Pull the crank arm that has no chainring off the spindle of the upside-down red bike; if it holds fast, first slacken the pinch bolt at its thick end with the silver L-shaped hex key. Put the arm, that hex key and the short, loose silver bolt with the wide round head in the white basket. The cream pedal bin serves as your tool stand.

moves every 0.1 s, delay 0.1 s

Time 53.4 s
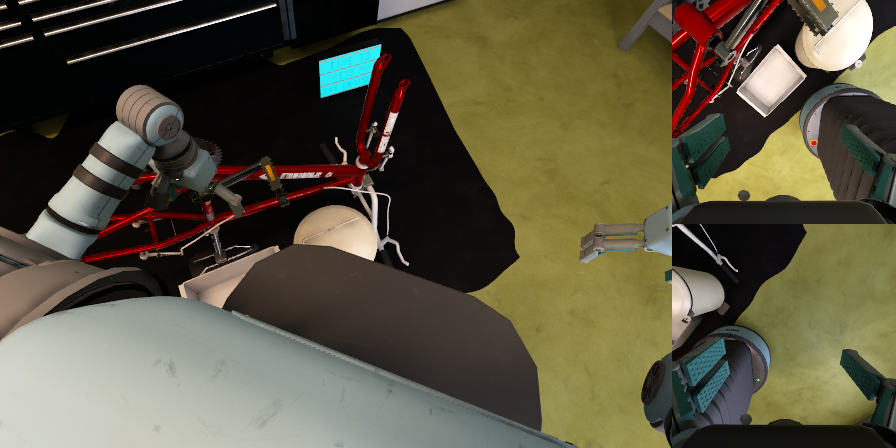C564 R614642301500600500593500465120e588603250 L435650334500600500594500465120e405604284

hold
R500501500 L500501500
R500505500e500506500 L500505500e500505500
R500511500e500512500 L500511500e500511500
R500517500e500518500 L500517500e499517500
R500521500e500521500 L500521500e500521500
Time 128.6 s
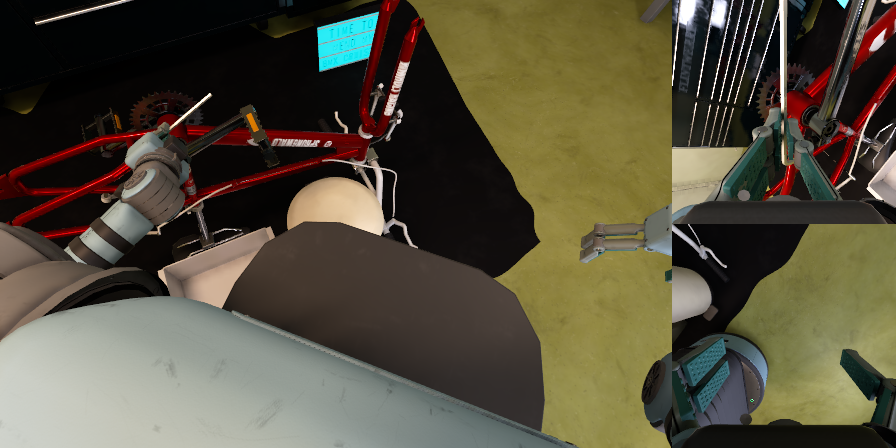C564 R614642301500600500594500465120e588603250 L414637360469546584551582474005e400605264

L506505480503509500500
L504503490
L501501497500502500500
hold
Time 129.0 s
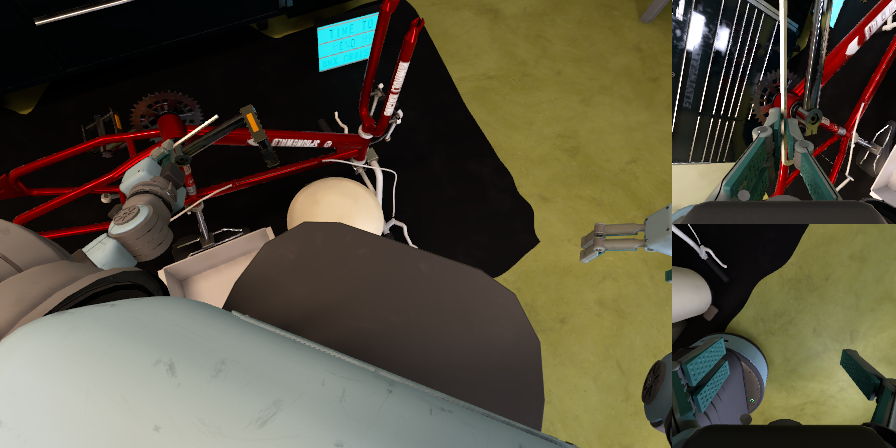C564 R614642301500600500593500465120e588603250 L416638353478543588548583472005e394600255

hold
L500501499
R500504500e500504500 L500504499e500504499
R500510500e500511500 L500510500e500511500
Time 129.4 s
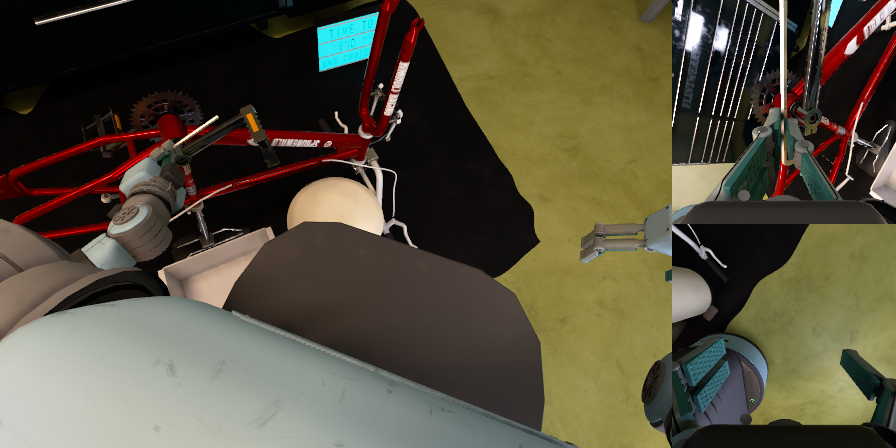C564 R614642301500600500594500465120e588603250 L416638353478543588548583472005e394600255

R500518500e500518500 L500518500e500518500
R500524500e499522500 L500524500e502523499
R500527500e499524499 L500527500e504526498
R500524500e499523499 L500524500e502524499
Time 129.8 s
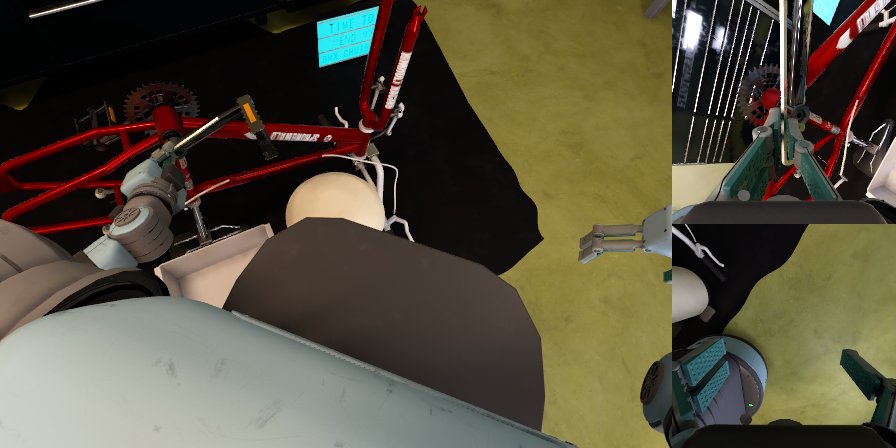C564 R614643301500600500594500465120e588602250 L416640353478543588548583472005e395599255

R500521500e500521500 L500520500e499520500
R500520500e500521500 L500520500e499520501
R500521500e500521500 L500521500e500521500
R500520500e500521500 L500520500e499521500
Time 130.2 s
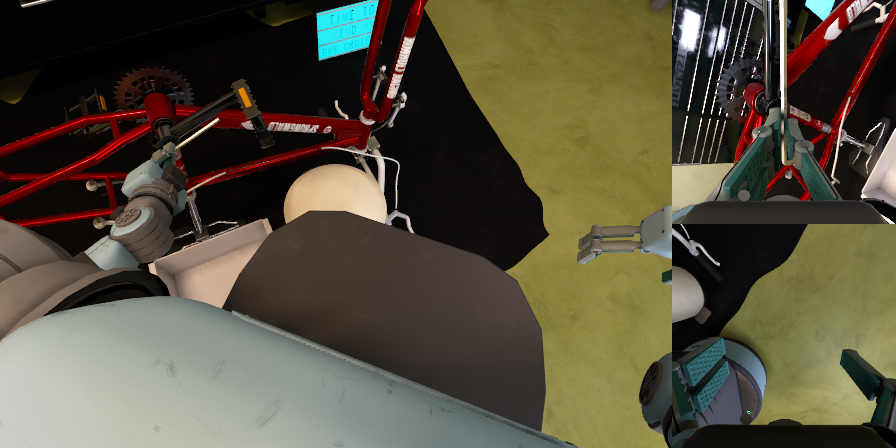C564 R614644301500600500594500465120e588603250 L416640353478543588548583472005e395601255

R500519500e500520500 L500519500e499520500
R500519500e500520500 L500519500e499520500
R500519500e500520500 L500518500e499519500
R500515500e501519501 L500515500e496516502
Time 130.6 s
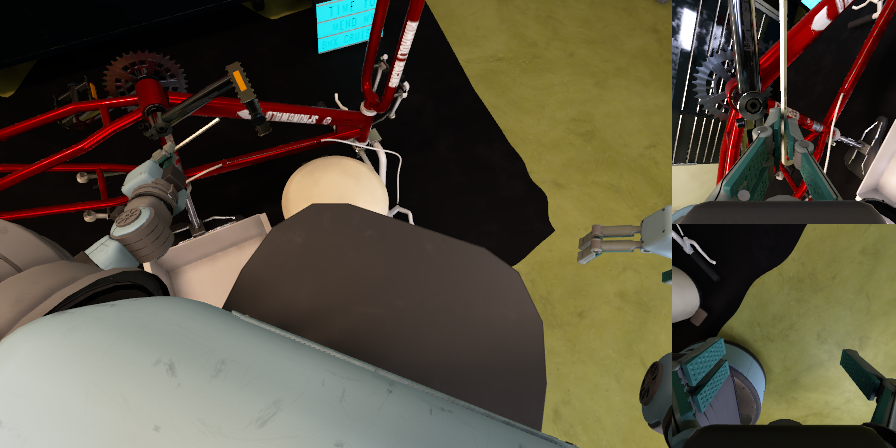C564 R614644301500600500594500465120e588602250 L416640353478543588548583472005e395600255

R500508500e502513501 L500508499e496511502
hold
L500500500
hold
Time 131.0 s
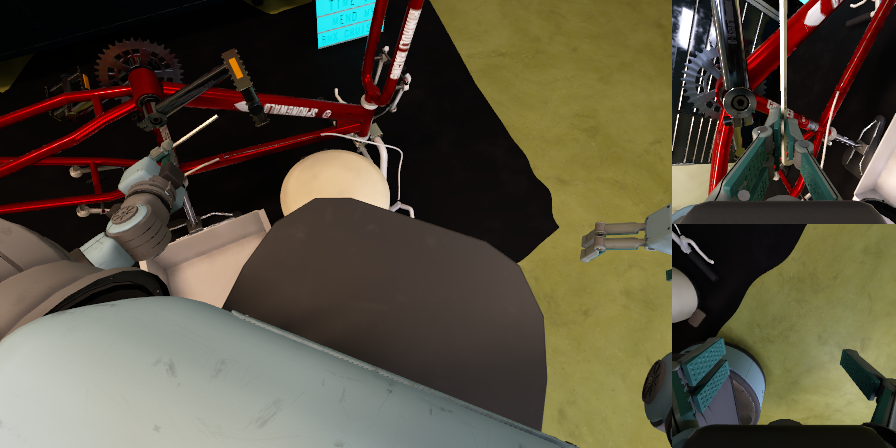C564 R614642301500600500594500465120e588603250 L416638353478543588548583472005e393600256

hold
L502501499
L513505494496502498500
L525511488492503496500
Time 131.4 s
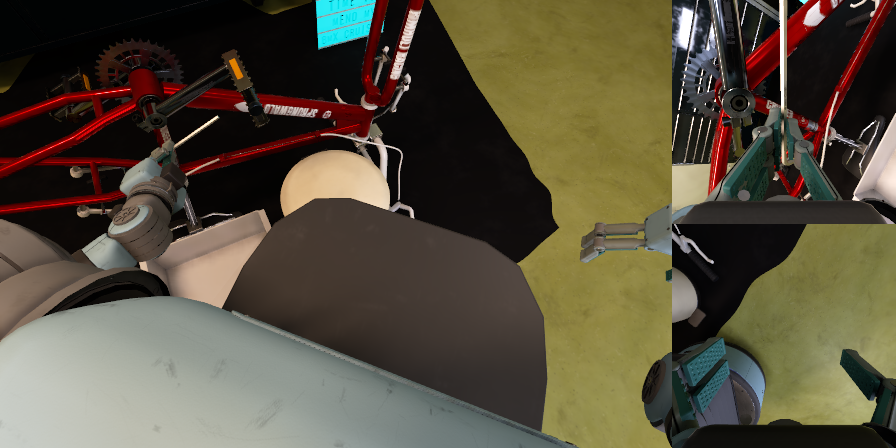C564 R614642301500600500594500465120e588603250 L418639352479545587549582470005e395601255

L539517481487505494500
L548521478483507492500
L553523477481509491500
L554523479481510491500
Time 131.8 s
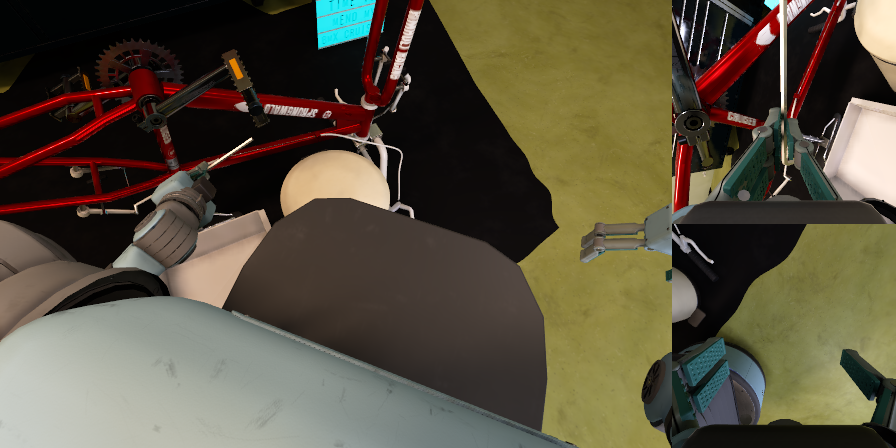C564 R614642301500600500594500465120e588603250 L434646345488561578552571453005e405609250

L555523485480510491500
L557524491478510492500
L556524502476509494500
L555523512475508496500
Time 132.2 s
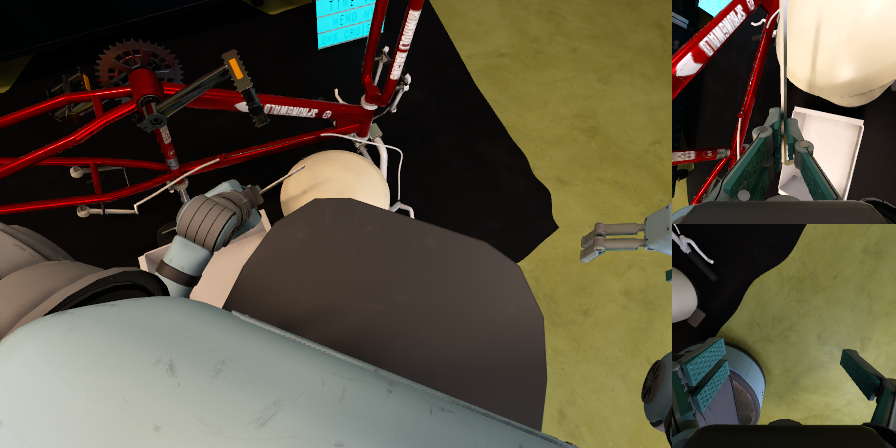C564 R614642301500600500594500465120e588603250 L460658340505584554550545426005e432621256

L550518524474507499500
L545514533473506502500
L538508537474505504500
L530503537476504504500
